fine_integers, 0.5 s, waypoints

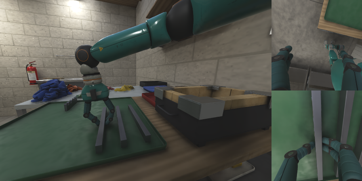R 532 -60 22, -1 -10 -99, -18 -98 10, 15, tips 0 -12 145, 12 20 146, -12 20 146. L 301 364 303, 0 0 -100, 0 -100 0, 126, tips 0 75 145, 12 -74 147, -12 -74 147. Base. Head -26 12. Camera 188 -40 207, 88 -43 -20, -43 -90 0
53151,-5972,2189,30264,-2822,-11,1522,0,-1211,14480,1151,2017,14586,-1151,2026,14611,30101,36426,30272,31401,26,-69,12610,0,7515,14544,1152,-7407,14654,-1152,-7407,14654,0,0,0,-4490,2015

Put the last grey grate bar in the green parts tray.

52895,-6911,8857,30447,-3926,55,2324,0,-2062,14521,1151,2051,14587,-1152,2062,14613,30077,36416,30333,31401,29,-51,12610,0,7515,14544,1152,-7408,14653,-1152,-7408,14653,-2,0,-3,-4475,2014
